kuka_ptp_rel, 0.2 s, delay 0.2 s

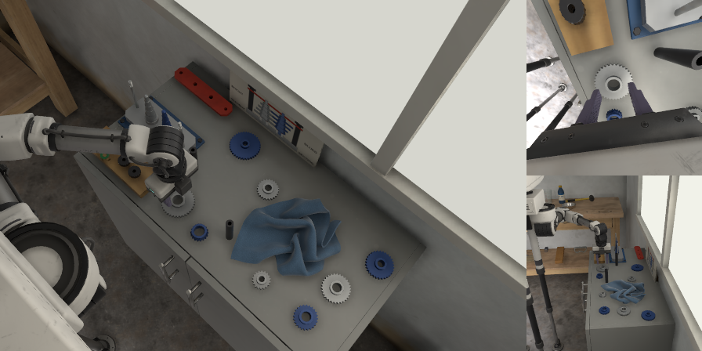R joints -90 83 100 139 -77 -88 39, 535 104 54, 1 0 -100, 100 1 1, 48. Torso joints 665. Base. Camera 292 -294 1081, 37 25 -90, 67 -73 7

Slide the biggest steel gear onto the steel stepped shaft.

PTP_REL {A1 0.09, A2 0.01, A3 -0.11, A4 -0.06, A5 -0.09, A6 -0.05, A7 -0.01}
